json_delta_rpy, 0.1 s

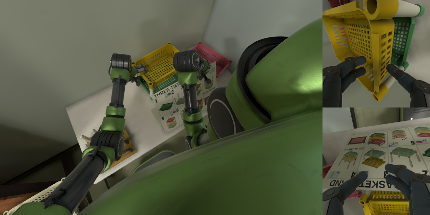R 354 -409 294, 3 -17 -98, 2 99 -17, 33, tips 0 -25 145, 12 25 146, -12 25 146. L 596 -212 217, 24 -67 -70, 5 73 -68, 38, tips 0 28 145, 12 -27 147, -12 -27 146. Base. Camera 85 -34 905, 35 -22 -91, -52 -85 0

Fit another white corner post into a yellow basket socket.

{"right": {"position": {"x": 12.1, "y": 15.9, "z": 6.3}, "rotation": {"roll": -0.5, "pitch": 0.2, "yaw": 4.0}}, "left": {"position": {"x": -3.9, "y": 14.2, "z": 12.2}, "rotation": {"roll": 1.7, "pitch": -1.4, "yaw": -1.6}}}
